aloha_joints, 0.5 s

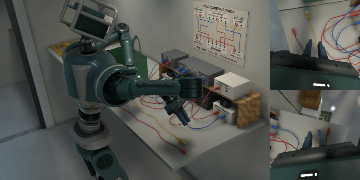R joints 106 57 -127 140 -122 98 -33, 340 -311 132, 27 -50 -82, -88 -48 0, 21. L joints 102 16 -119 132 -99 98 -1, 307 152 121, 26 51 -82, 89 -45 0, 21. Torso joints 481. Base. Camera -390 -1240 933, 40 79 -46, 86 -49 -9
[1.782, 0.272, -2.076, 2.297, -1.736, 1.709, -0.021, 0.19, 1.856, 0.990, -2.210, 2.446, -2.125, 1.704, -0.580, 0.19, 0.481, 0.000, 0.000, 0.000]

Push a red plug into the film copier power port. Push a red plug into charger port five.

[1.669, 0.466, -2.279, 2.369, -1.793, 1.626, 0.342, 0.19, 1.639, 1.054, -2.275, 2.390, -2.227, 1.706, -0.283, 0.19, 0.483, 0.000, 0.000, 0.000]
